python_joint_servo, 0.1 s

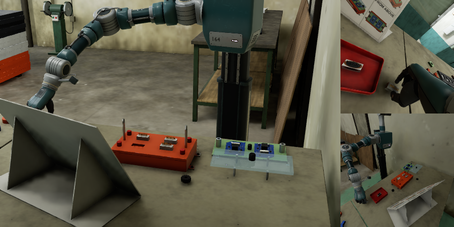R joints 70 70 -95 70 81 -30 14, 585 -508 32, -1 -2 -100, 99 -13 0, 12, tips 15 27 124, 16 66 125, 6 44 74, -10 40 65, -21 39 59. Torso joints 727. Base. Camera 1604 542 624, -83 -43 -37, -46 89 0
arm.servo_j([1.230, 1.225, -1.657, 1.217, 1.416, -0.517, 0.250])
arm.gripper.move(0.012)
arm.move_thumb(0.015, 0.027, 0.124)
arm.move_index(0.016, 0.066, 0.125)
arm.move_middle(0.006, 0.044, 0.074)
arm.move_ring(-0.010, 0.040, 0.065)
arm.move_little(-0.021, 0.039, 0.059)
torso.move(0.727)
base.move(0.000, 0.000, 0.000)

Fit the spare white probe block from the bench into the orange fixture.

arm.servo_j([1.210, 1.216, -1.658, 1.205, 1.416, -0.495, 0.252])
arm.gripper.move(0.013)
arm.move_thumb(0.015, 0.025, 0.125)
arm.move_index(0.015, 0.069, 0.126)
arm.move_middle(0.006, 0.044, 0.075)
arm.move_ring(-0.010, 0.040, 0.066)
arm.move_little(-0.021, 0.039, 0.060)
